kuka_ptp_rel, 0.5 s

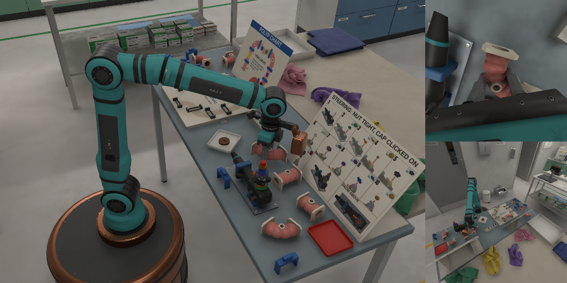R joints 47 0 106 0 74 24, 459 -430 902, -1 0 -100, 94 33 -1, 40. Base. Camera -420 -1108 1848, 52 58 -63, 74 -67 0

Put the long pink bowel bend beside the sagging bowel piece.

PTP_REL {A1 -10.96, A2 -3.00, A3 -0.13, A4 0.08, A5 3.02, A6 -15.00}
GRIP(30.4)
